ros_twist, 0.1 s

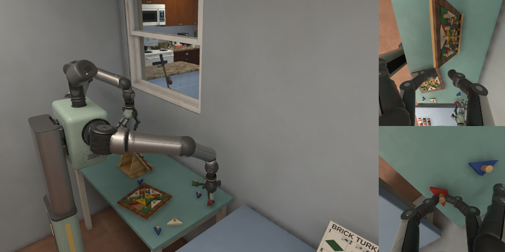R 625 -303 45, 4 5 -100, 48 87 7, 9, tips 0 -14 145, 23 98 133, 0 13 146, -23 98 133. L 419 262 344, 0 0 -100, 100 0 0, 23, tips 0 22 145, 23 -103 129, 0 -19 146, -23 -101 131. Base. Camera -247 -1267 1091, 55 73 -41, 80 -59 1

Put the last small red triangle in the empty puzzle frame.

right_twist: {linear: {x: -0.109, y: 0.070, z: 0.144}, angular: {x: 0.00, y: 0.00, z: 0.36}}
right_gripper: {position: 0.000}
right_thumb: {thumb_x: 0.000, thumb_y: 0.000, thumb_z: 0.000}
right_index: {index_x: 0.000, index_y: -0.012, index_z: 0.009}
right_middle: {middle_x: 0.000, middle_y: 0.000, middle_z: 0.000}
right_ring: {ring_x: 0.000, ring_y: -0.012, ring_z: 0.009}
left_twist: {linear: {x: 0.000, y: 0.000, z: 0.000}, angular: {x: 0.00, y: 0.00, z: 0.00}}
left_gripper: {position: 0.024}
left_thumb: {thumb_x: 0.000, thumb_y: 0.000, thumb_z: 0.000}
left_index: {index_x: 0.000, index_y: 0.000, index_z: 0.000}
left_middle: {middle_x: 0.000, middle_y: 0.000, middle_z: 0.000}
left_ring: {ring_x: 0.000, ring_y: 0.000, ring_z: 0.000}
cmd_vel: {linear: {x: 0.000, y: 0.000}, angular: {z: 0.00}}
